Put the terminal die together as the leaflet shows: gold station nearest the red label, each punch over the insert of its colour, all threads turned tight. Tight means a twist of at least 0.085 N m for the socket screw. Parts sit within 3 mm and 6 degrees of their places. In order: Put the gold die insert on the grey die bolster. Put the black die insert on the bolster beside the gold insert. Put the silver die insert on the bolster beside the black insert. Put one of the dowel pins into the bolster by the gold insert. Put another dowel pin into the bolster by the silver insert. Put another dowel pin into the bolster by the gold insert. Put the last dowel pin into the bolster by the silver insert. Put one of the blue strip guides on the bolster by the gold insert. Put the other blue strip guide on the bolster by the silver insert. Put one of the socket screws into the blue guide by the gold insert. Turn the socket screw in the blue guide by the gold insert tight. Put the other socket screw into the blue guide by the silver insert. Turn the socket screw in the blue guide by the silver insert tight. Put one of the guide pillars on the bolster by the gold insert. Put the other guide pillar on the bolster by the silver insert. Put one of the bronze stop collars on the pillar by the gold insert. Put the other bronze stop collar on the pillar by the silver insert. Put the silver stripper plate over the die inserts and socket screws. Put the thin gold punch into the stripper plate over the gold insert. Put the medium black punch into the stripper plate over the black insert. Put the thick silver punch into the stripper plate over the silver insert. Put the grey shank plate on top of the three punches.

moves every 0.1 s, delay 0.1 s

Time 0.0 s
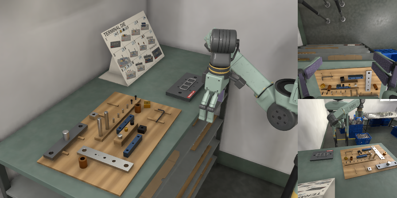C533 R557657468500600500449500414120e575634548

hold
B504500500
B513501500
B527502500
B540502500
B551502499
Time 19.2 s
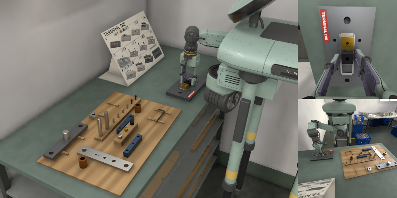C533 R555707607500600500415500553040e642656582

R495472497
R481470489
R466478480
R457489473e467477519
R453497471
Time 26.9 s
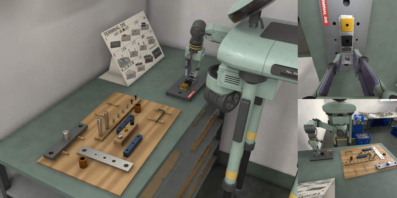C533 R561702615497599511415492552030e646655576

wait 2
R500499500
hold
R500500500
R500503500
R500506500
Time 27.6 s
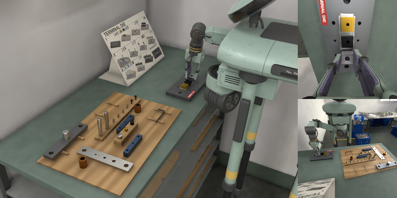C533 R561704615497599511415492552030e646656576

R500504499
R500502498499500500500
R500501499496500499500
R500502501492500498500
R500503502492500498500
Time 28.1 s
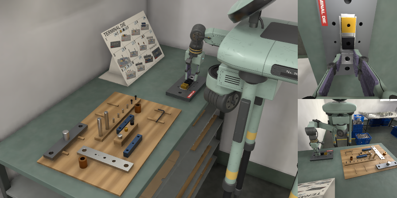C533 R561706614498600509415493552030e646657577

R500504502493500499500
R500503501
R500501501
hold
hold
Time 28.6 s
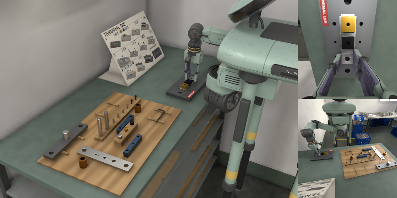C533 R561707615499600499415500552030e644658580

R500500500500500500510
hold
hold
hold
R499498500
R499486499
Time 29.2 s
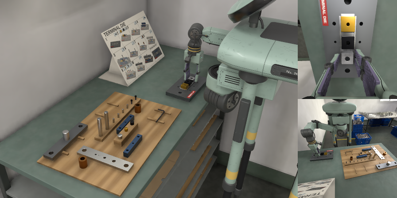C533 R561707615499600499415500552040e644658580

R496473496500499500500
R484470486500497500500
R472476474500495499500
R464487466500493499500
R460495462500492500500
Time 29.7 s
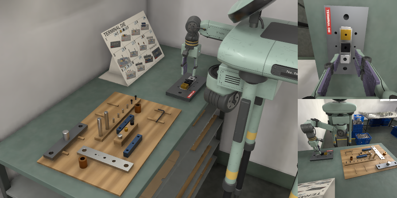C533 R555696610500600499413500549040e639651582

R459500461500492500500e471485518
R460500462499493500500e468484518
R458499461499493501500e463485519
R459499462500492501500e460490520
R459500460500492501500e452501525
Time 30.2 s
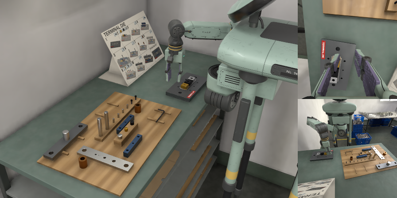C533 R533695590501600500407501537040e623643592

R460500462499493500500e449502523
R459500462499492501500e445498518
R459499462500492501500e441503517
R459499461500492501500e438503513
R459500462500493500500e438499506
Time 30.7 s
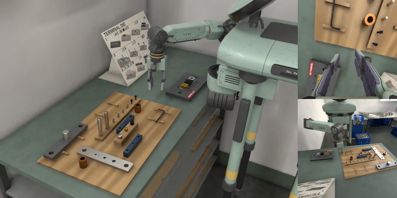C533 R512694569500600500403500523040e595642603

R459500462500493500500e435505503
R459500461500492501500e436507499
R459500461499492501500
R459499462500492501500
R459499462500492501500
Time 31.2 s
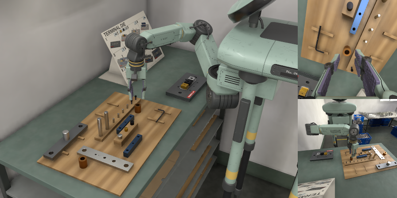C533 R490694549501600500400501509040e561643604

R460500463500493501500
R462505464500493501500
R467512469500494501500
R478519480499496501500
R489523491499498501500
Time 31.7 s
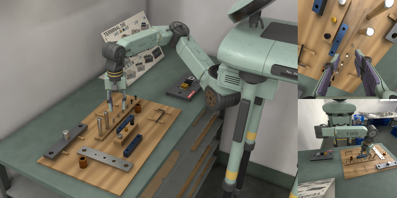C533 R470696530501600501400501496040e534641592

R497516499
R500506500
hold
hold
R500505501500500500478
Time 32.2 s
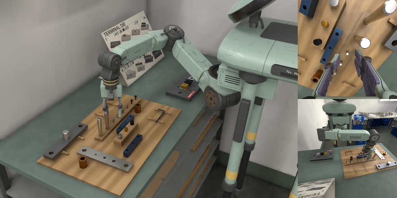C533 R467702527500600500400500494040e531644592

R500510502
R500512501
R500510501
R500506500
hold
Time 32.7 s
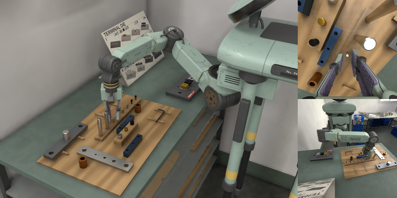C533 R467707528500600500400500494019e530646592

hold
hold
R500499500500500500482
hold
R500500500
hold
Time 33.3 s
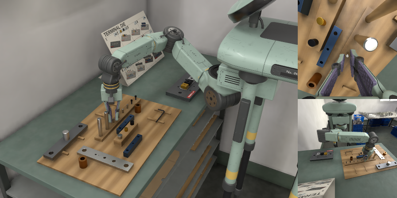C533 R467707528500600500400500494011e530646592

hold
hold
R500492500
R500478500
R506470506500498500500
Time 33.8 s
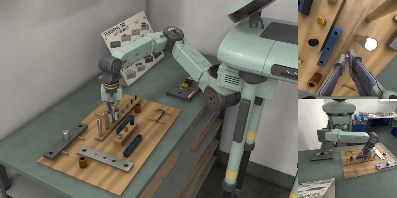C533 R467706528500600500400500494007e531646592

R517471518500496500500
R528479529500494500500
R535490536500493500500
R539497540500492499500
R540500541500491499500
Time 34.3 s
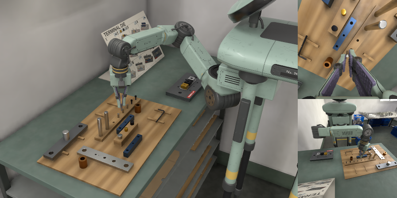C533 R477694538499600500401499486007e545643599

R540500541500491499500
R540500541501491499500
R541499541501491499500e557513511
R540499541500491499500e561502503
R541499542500491499500e563500498
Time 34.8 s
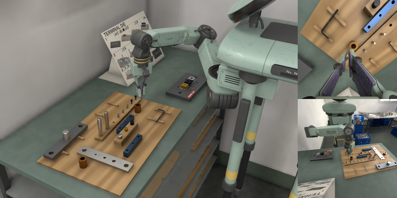C533 R498693560499600500404499471007e573651608

R541500541500491499500e563497492
R540500541501491499500e559500489
R540499542501491499500e557496483
R539499540500491499500e552500482
R540499541500492499500e549497478
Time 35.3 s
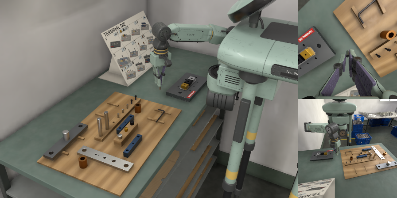C533 R520693581500600500411500455007e606650603

R539500540500492499500e543503480
R539500540501491499500e540500478
R530507531501493500500e530499481
R518516519501496500500e518503489
R507522508e508509497
